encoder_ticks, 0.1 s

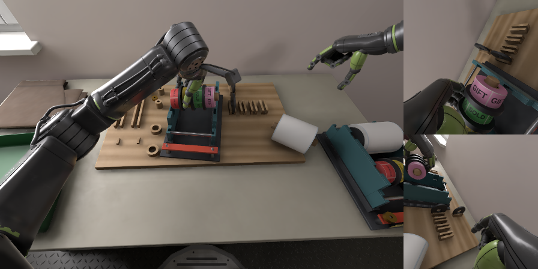R joints 84 62 -69 71 114 -68 -37, 568 -355 220, 6 18 -98, 71 69 17, 56, tips 15 -2 124, 15 95 125, 6 44 74, -10 40 66, -22 39 60. L joints 69 12 -57 95 34 -104 34, 535 32 169, 2 27 -96, -95 31 7, 54, tips 16 -13 125, 21 -85 126, 4 -78 125, -13 -80 121, -28 -54 108. Torso joints 343. Base. Head 0 52. Camera 99 -2 545, 62 0 -79, 0 -100 0
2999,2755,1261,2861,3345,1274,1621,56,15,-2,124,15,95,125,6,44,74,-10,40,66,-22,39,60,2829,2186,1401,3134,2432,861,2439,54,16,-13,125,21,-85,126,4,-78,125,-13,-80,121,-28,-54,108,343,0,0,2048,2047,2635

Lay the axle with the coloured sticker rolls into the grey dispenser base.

2998,2755,1261,2862,3345,1275,1621,56,15,-2,124,15,95,125,6,44,74,-10,40,65,-21,39,59,2835,2191,1376,3131,2437,869,2449,39,15,-40,119,21,-74,125,4,-69,123,-12,-79,121,-25,-52,106,344,0,0,2048,2047,2635
